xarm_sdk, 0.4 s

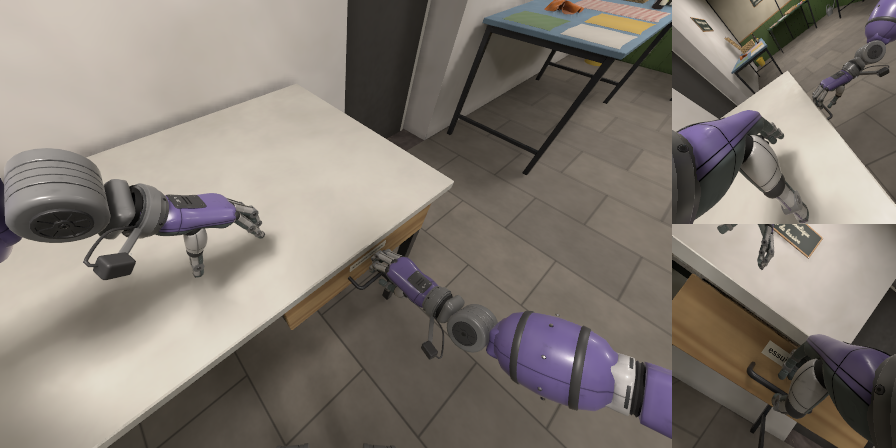R 459 -105 707, 48 40 -78, 60 50 62, 28, tips 16 29 123, 21 67 125, 4 77 125, -12 73 122. L 408 181 903, 0 0 -100, -70 72 0, 96, tips 15 11 123, 21 -104 125, 4 -104 125, -13 -105 122. Base. Head 0 52. Camera 170 0 1279, 62 0 -79, 0 -100 0
right.set_servo_cartesian([458.5, -104.6, 706.8, 141.6, 0.1, 130.0])
right.set_gripper_position(249)
right.move_thumb(15.8, 28.9, 122.7)
right.move_index(20.6, 67.5, 124.6)
right.move_middle(4.1, 76.7, 124.9)
right.move_ring(-12.3, 73.4, 121.8)
left.set_servo_cartesian([408.5, 181.2, 903.0, -179.8, 0.0, -135.8])
left.set_gripper_position(850)
left.move_thumb(14.7, 10.6, 123.5)
left.move_index(21.2, -103.9, 124.9)
left.move_middle(3.5, -104.4, 125.2)
left.move_ring(-12.7, -104.9, 121.7)
base.move(0.0, 0.0, 0.0)
head.move(0.0, 52.0)

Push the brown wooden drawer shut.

right.set_servo_cartesian([436.3, -122.3, 740.1, 141.9, 0.1, 130.1])
right.set_gripper_position(357)
right.move_thumb(14.9, 18.1, 124.4)
right.move_index(20.6, 75.2, 125.6)
right.move_middle(4.1, 75.8, 125.4)
right.move_ring(-12.3, 76.0, 121.8)
left.set_servo_cartesian([408.2, 181.1, 903.3, -179.8, 0.0, -135.8])
left.move_thumb(14.8, 10.5, 123.0)
left.move_index(21.2, -104.4, 124.3)
left.move_middle(3.6, -104.6, 125.1)
left.move_ring(-12.6, -105.0, 121.7)
base.move(-0.1, -0.1, 0.0)
head.move(0.0, 52.1)
